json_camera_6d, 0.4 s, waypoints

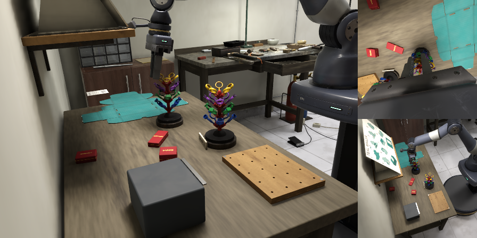R -76 -141 860, -12 95 29, -37 -32 87, 21. Base. Camera 1151, -6 -93 -36
{"arm": {"position": [-0.076, -0.141, 0.860], "rotation": [-0.920, 0.001, -0.393, -0.373, -0.318, 0.872], "gripper": 0.021}, "base": [0.000, 0.000, 0.000]}

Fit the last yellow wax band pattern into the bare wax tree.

{"arm": {"position": [-0.074, -0.139, 0.862], "rotation": [-0.920, 0.001, -0.393, -0.373, -0.318, 0.872], "gripper": 0.020}, "base": [0.000, 0.000, 0.000]}
